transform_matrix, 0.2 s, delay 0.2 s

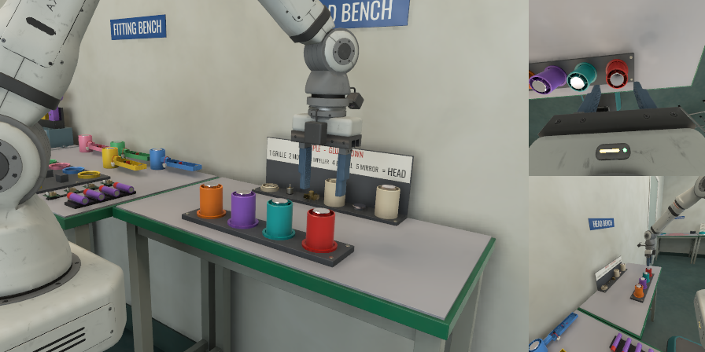R 479 -226 126, -1 0 -100, 1 -100 0, 60. Camera -137 -569 315, 77 59 -24, 61 -79 2
matrix: 1.000 0.005 -0.010 0.479 0.005 -1.000 0.002 -0.226 -0.010 -0.002 -1.000 0.126; gripper: 0.060

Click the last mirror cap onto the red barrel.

matrix: 1.000 0.005 -0.007 0.463 0.005 -1.000 0.000 -0.227 -0.007 0.000 -1.000 0.208; gripper: 0.110
